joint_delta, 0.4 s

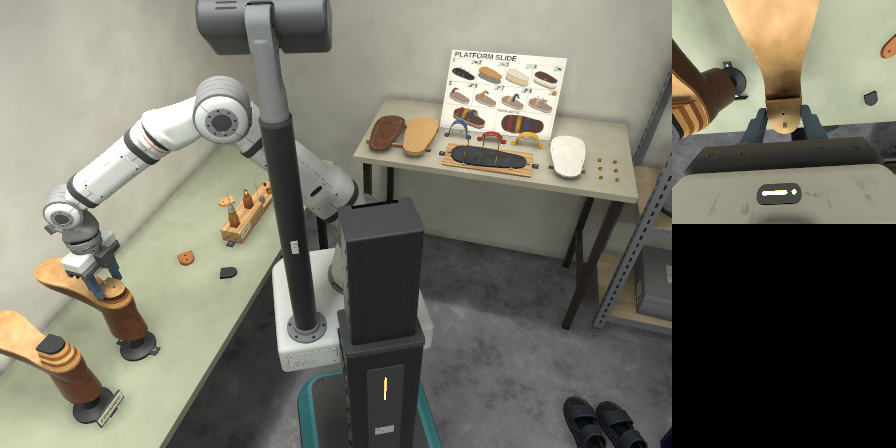R joints -90 32 90 0 58 28, 55 579 241, -1 0 -100, 88 -47 -1, 48. Torso joints 516. Base. Camera -762 141 1037, 75 -8 -66, -15 -99 -5

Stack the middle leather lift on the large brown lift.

R500507507500486500489 B500500500
